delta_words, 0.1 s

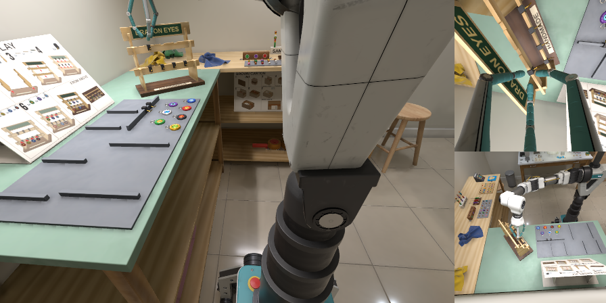R -346 94 1005, -19 97 17, -52 5 -85, 28, tips 0 -20 200, 18 10 199, -18 10 200. Base. Camera 1143, -3 58 82, 100 5 0

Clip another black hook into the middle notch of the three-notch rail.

R right 2 up 2 near 9 ccw 2 open 1t500500500i500499500m500500500 B500500500
